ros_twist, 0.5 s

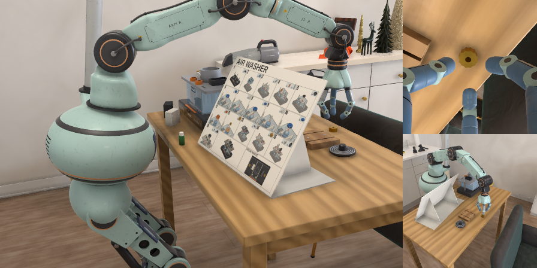R 635 -161 61, 0 0 -100, 100 5 0, 39, tips 0 -27 147, 24 14 147, -24 13 147. Base. Camera -182 -1335 496, 28 90 -34, 95 -31 -4

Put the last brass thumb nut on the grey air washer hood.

twist: {linear: {x: -0.003, y: -0.003, z: -0.075}, angular: {x: 0.00, y: 0.00, z: 0.00}}
gripper: {position: 0.039}
thumb: {thumb_x: 0.000, thumb_y: 0.000, thumb_z: 0.000}
index: {index_x: 0.000, index_y: 0.000, index_z: 0.000}
middle: {middle_x: 0.000, middle_y: 0.000, middle_z: 0.000}
cmd_vel: {linear: {x: 0.000, y: 0.000}, angular: {z: 0.000}}
